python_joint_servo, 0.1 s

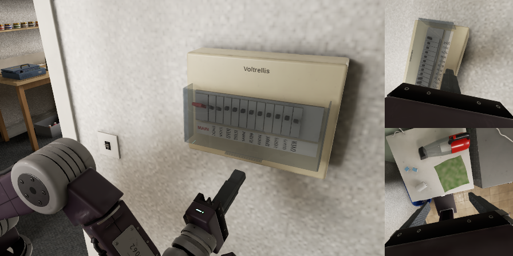R joints 0 31 64 0 85 0, 491 -187 1277, 0 0 -100, 0 -100 0, 110. L joints 7 49 98 -113 98 58, 498 480 1356, 13 93 33, 4 33 -94, 0. Torso joints 833. Camera 658 -21 1705, -43 81 -41, 89 46 -1
right.servo_j([0.001, 0.537, 1.125, 0.000, 1.479, -0.001])
right.gripper.move(0.110)
left.servo_j([0.119, 0.858, 1.703, -1.973, 1.718, 1.005])
left.gripper.move(0.000)
torso.move(0.833)

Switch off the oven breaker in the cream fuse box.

right.servo_j([0.001, 0.535, 1.126, 0.000, 1.479, -0.001])
left.servo_j([0.196, 0.880, 1.670, -2.066, 1.727, 1.013])
